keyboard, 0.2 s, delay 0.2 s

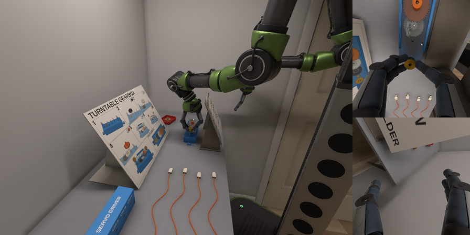R 310 271 921, -63 71 31, -63 -71 32, 126, tips 0 -75 146, 12 74 147, -12 74 147. L 77 362 719, 0 100 0, 98 0 -19, 14, tips 0 16 144, 12 -15 147, -12 -15 146. Base. Camera 443, 0 39 92, 100 -1 0

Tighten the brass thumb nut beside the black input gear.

L> a1 f1 w1 q24 z11 thumb 0 5 0 index 0 -5 0 middle 0 -5 0
